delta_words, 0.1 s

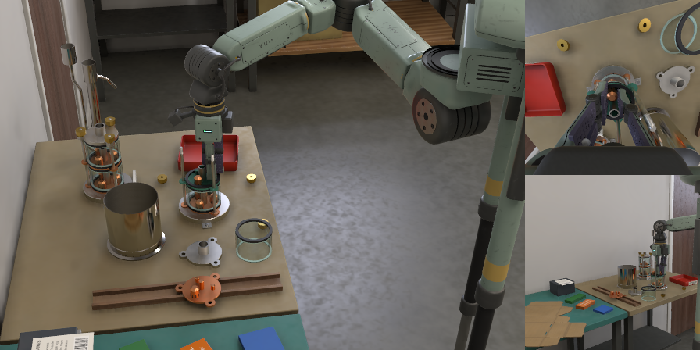R -109 921 1358, 0 100 0, -5 0 -100, 15. Base. Camera 1026, 0 57 82, 100 0 0

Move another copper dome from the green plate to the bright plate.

R up 20 away 1 tipaway 0 close 5 B500500500
